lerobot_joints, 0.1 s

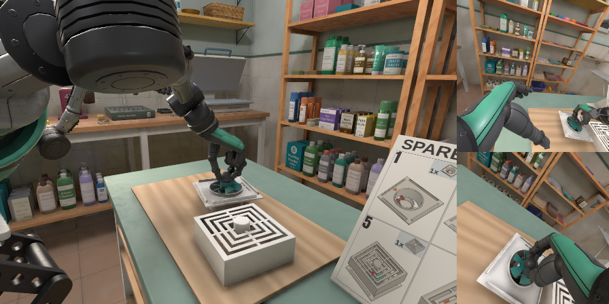R joints -30 111 32 125 61 -65 85, 482 -308 97, 0 1 -100, 91 -42 0, 16, tips 15 29 124, 24 58 126, 6 62 125, -10 42 57, -22 41 51. L joints 52 16 -15 120 53 -88 59, 491 7 299, -2 -78 -63, -99 11 -11, 96, tips 15 12 123, 21 -106 124, 4 -106 125, -13 -107 122, -28 -104 102. Torso joints 239. Camera 18 -710 338, 73 62 -28, 65 -76 1
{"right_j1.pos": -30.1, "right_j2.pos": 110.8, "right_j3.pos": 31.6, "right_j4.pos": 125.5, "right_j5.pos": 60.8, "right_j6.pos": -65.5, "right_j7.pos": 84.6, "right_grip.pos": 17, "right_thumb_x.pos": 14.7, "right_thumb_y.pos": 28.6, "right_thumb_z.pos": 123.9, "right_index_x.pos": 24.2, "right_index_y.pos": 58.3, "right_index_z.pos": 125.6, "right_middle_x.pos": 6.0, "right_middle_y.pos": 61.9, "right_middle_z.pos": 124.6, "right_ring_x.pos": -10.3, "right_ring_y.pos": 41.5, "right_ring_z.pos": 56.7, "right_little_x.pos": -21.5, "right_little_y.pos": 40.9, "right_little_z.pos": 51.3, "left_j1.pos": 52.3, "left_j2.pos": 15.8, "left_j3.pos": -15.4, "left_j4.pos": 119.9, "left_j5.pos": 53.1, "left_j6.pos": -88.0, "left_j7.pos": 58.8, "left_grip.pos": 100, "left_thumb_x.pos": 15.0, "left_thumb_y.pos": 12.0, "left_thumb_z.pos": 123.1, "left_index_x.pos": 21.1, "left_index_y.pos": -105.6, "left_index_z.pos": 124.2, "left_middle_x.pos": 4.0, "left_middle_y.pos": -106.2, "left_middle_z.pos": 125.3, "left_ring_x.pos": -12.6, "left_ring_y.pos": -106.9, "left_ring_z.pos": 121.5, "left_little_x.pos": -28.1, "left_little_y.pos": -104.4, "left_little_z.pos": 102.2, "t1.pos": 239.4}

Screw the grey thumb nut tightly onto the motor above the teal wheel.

{"right_j1.pos": -36.6, "right_j2.pos": 124.3, "right_j3.pos": 36.4, "right_j4.pos": 120.4, "right_j5.pos": 68.8, "right_j6.pos": -79.1, "right_j7.pos": 113.5, "right_grip.pos": 2, "right_thumb_x.pos": 17.4, "right_thumb_y.pos": 47.2, "right_thumb_z.pos": 118.0, "right_index_x.pos": 22.2, "right_index_y.pos": 47.8, "right_index_z.pos": 121.8, "right_middle_x.pos": 5.8, "right_middle_y.pos": 53.8, "right_middle_z.pos": 121.5, "right_ring_x.pos": -10.4, "right_ring_y.pos": 42.6, "right_ring_z.pos": 56.1, "right_little_x.pos": -21.3, "right_little_y.pos": 41.4, "right_little_z.pos": 50.7, "left_j1.pos": 52.3, "left_j2.pos": 15.8, "left_j3.pos": -15.4, "left_j4.pos": 119.8, "left_j5.pos": 53.1, "left_j6.pos": -88.0, "left_j7.pos": 58.8, "left_grip.pos": 100, "left_thumb_x.pos": 15.0, "left_thumb_y.pos": 12.0, "left_thumb_z.pos": 123.1, "left_index_x.pos": 21.1, "left_index_y.pos": -105.6, "left_index_z.pos": 124.2, "left_middle_x.pos": 4.0, "left_middle_y.pos": -106.2, "left_middle_z.pos": 125.3, "left_ring_x.pos": -12.6, "left_ring_y.pos": -106.9, "left_ring_z.pos": 121.5, "left_little_x.pos": -28.1, "left_little_y.pos": -104.4, "left_little_z.pos": 102.2, "t1.pos": 239.3}
